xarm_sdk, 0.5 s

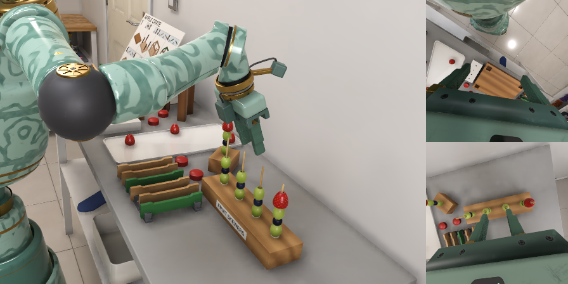R 326 -559 204, 36 -15 -92, -34 -94 2, 40. L 255 138 282, 0 0 -100, 0 100 0, 110. Base. Camera -282 -969 548, 69 58 -43, 67 -74 8
right.set_servo_cartesian([325.9, -559.2, 204.4, 178.8, -22.6, -19.7])
right.set_gripper_position(307)
left.set_servo_cartesian([255.4, 137.8, 282.3, 180.0, 0.0, -180.0])
left.set_gripper_position(850)
base.move(0.0, 0.0, 0.0)

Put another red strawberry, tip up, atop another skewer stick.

right.set_servo_cartesian([389.1, -448.7, 194.7, 179.4, -22.5, -19.4])
left.set_servo_cartesian([255.4, 137.9, 282.2, 180.0, 0.0, -180.0])
base.move(-0.1, 0.1, 0.0)
